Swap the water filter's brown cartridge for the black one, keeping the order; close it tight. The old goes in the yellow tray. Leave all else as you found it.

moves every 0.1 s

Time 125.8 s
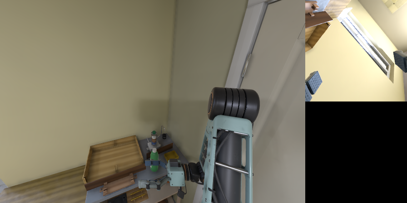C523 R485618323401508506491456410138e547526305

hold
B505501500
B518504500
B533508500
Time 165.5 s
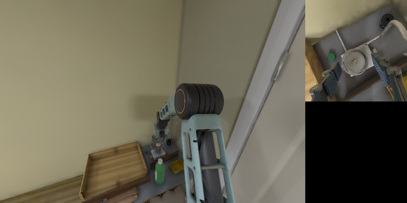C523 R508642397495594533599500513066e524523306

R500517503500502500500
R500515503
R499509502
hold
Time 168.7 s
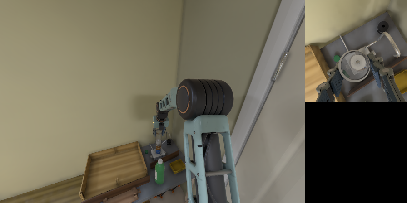C523 R508624398496594533599500512049e524519299

R500452500
R500454500500499500500
R498463498
R495473496500499500500
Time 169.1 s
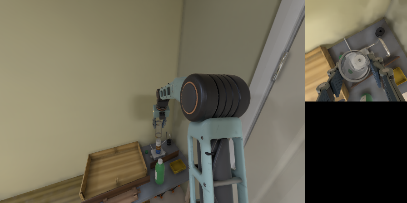C523 R507606398495594533599500513049e524515292

R491485494500498500500
R487496492
R483509489500499500500
R480521486500498500500
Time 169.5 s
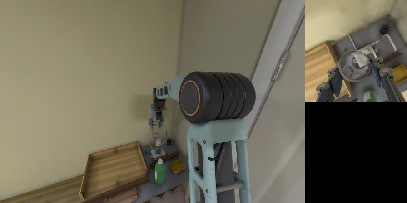C523 R501607393495594533599500515049e523514289

R480532483500497500500
R481539482500497500500
R484545482500497500500
R487547484500496500500
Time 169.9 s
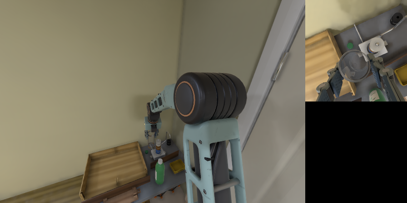C523 R494625386494594533598500520049e521514290

R492548486499496500500
R495549487499497500500
R498547490500497500500
R500545493500497500500
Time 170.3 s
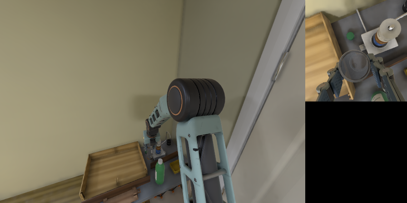C523 R492643381492594532597500524049e519518297

R500536496
R500526498500499500500
R500517499
R500510500
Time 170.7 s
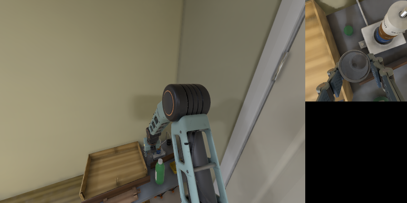C523 R492656380491594532597500526049e516523304

R500504500
hold
hold
R500502500
R500501499499500500515
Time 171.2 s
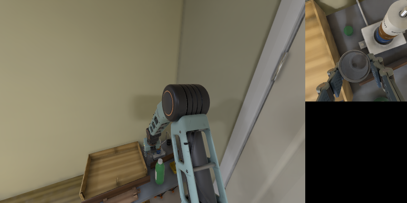C523 R492656381491594532597500526049e516523305

hold
hold
hold
R500499499
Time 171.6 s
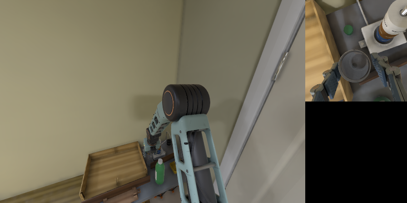C523 R492657380491595531597500526064e517523305

R502496495
R503492488500501500500
R505485481500502500500
R506480478500503500500
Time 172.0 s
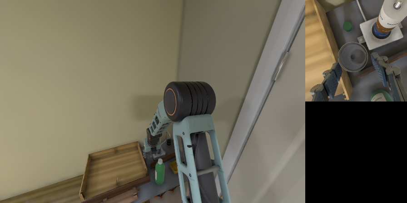C523 R493653375492594532597500525064e517520300

R507477482500503500500
R508476489500502500500
R509476499500502500500
R511479508499502500500
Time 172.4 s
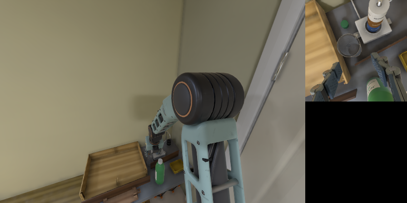C523 R496643370493594533598500521064e520514289

R515483519499502500500
R519486529500503500491
R521492536500503500500
R520498540500503499500e509512526
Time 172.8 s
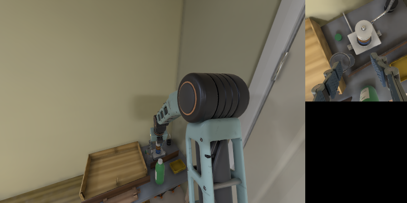C523 R504637382494594532599501517056e523515292

R514504539500503500500e506515529
R508510534500503500500e502515527
R503514524501502500500
R500516514501502500500
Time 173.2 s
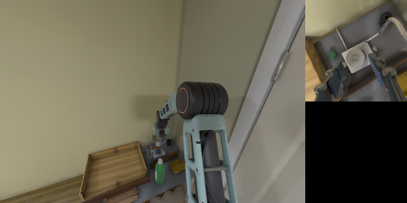C523 R508639395495595532599501513055e525522304

R499515507
R499512504
R500508502
hold
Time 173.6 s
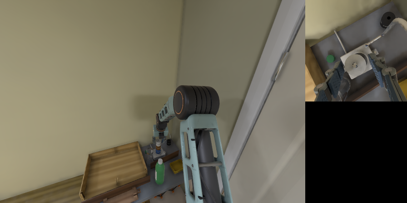C523 R508645398496595532599501512055e524525308

hold
R500500499500500500474
hold
hold
